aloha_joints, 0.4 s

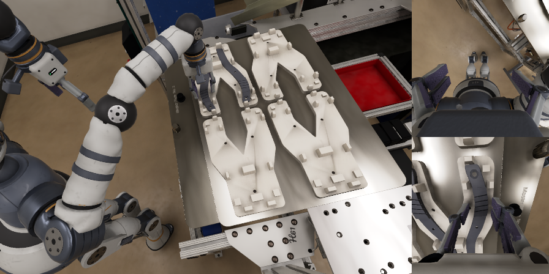R joints 134 -12 -41 32 41 -93 -52, 561 -207 25, 0 0 -100, -66 75 0, 46. L joints 160 5 88 76 -38 -104 77, 280 -28 192, 0 0 -100, 0 -100 0, 120. Torso joints 408. Camera 207 -554 603, 31 36 -88, 55 -82 -15
[2.791, 0.086, 1.538, 1.323, -0.668, -1.815, 1.341, 1.00, 2.347, -0.203, -0.715, 0.564, 0.713, -1.631, -0.901, 0.39, 0.408]

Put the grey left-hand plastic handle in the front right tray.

[2.791, 0.086, 1.537, 1.323, -0.668, -1.815, 1.341, 1.00, 2.356, -0.221, -0.709, 0.617, 0.714, -1.597, -0.918, 0.05, 0.408]
